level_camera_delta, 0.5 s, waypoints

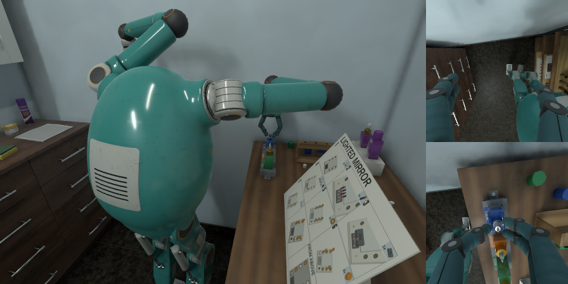R 262 454 992, 4 100 -2, 95 -4 -31, 18, tips 0 -18 146, 12 17 147, -12 17 147. L -375 239 1103, 0 100 0, 91 0 -42, 126, tips 0 75 145, 12 -74 147, -12 -74 147. Base. Camera 559, -1 45 90, 100 3 0

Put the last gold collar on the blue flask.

R555442488499465501516t500492500i500508500m500508500 L500500500 B500500500
